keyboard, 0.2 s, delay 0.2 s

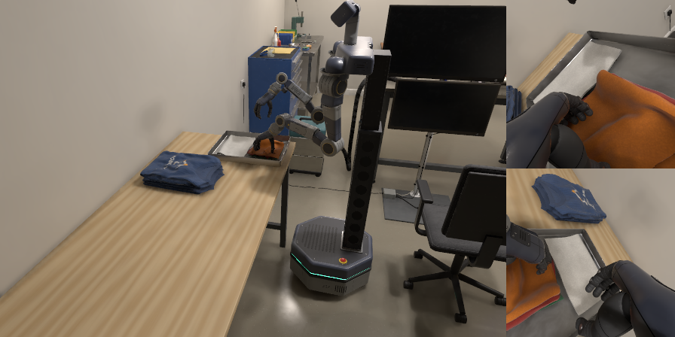R 57 744 1981, 0 100 0, -94 0 -35, 40, tips 15 19 124, 21 74 125, 4 75 125, -13 75 122, -27 77 110. L 60 891 1834, -1 100 1, 86 1 -51, 74, tips 15 -2 124, 21 -91 125, 4 -91 125, -12 -92 122, -27 -92 108. Base. Camera 927, -1 48 87, 100 1 0

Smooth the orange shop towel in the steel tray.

L> d2 f2 s1 z19 thumb 0 11 0 index 0 -9 0 middle 0 -12 0 ring 0 -10 0 little 0 -5 -2
